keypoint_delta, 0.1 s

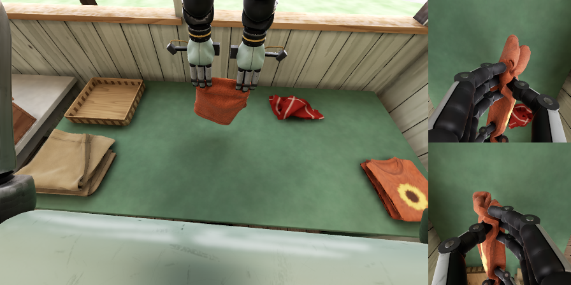R 105 371 461, 1 100 -1, -8 -1 -100, 6, tips 0 -19 143, 23 -7 143, 0 4 148, -23 -3 145. L -36 371 481, 1 100 0, 7 0 100, 7, tips 0 18 144, 23 0 145, 0 -6 147, -23 3 144. Base. Head 5 57. Camera 652, 0 84 54, 100 0 0

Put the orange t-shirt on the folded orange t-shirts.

R504501500499499495499499507t500523489i500495497m500481491r500490494 L504500500498500494499500507t500474487i500511494m500518491r500509495 B506480468 E500499
